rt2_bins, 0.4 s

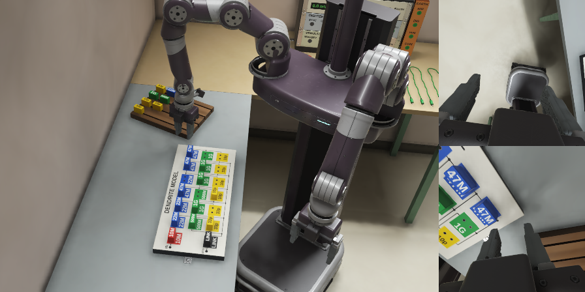R 227 -411 91, 0 0 -100, 15 -99 0, 38. L 503 241 249, 0 0 -100, 0 -100 0, 94. Base. Camera 1270 464 1270, -61 -42 -67, -60 80 4

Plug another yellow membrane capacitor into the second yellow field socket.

0 113 95 129 128 128 69 152 128 128 128 128 128 128 0 128 128 128
